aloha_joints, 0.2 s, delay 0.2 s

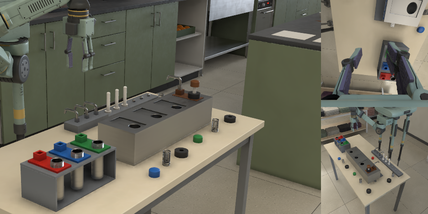R joints 66 114 -55 103 -55 115 -45, 596 -45 323, -1 0 -100, 99 13 0, 54. Torso joints 596. Base. Camera 1713 -1282 753, -51 80 -32, 83 56 5
[1.155, 1.990, -0.953, 1.803, -0.956, 2.005, -0.779, 0.45, 0.596, 0.000, 0.000, 0.000]

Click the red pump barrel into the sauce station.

[1.231, 1.997, -1.104, 1.648, -1.072, 1.962, -0.630, 0.45, 0.597, 0.000, 0.000, 0.000]
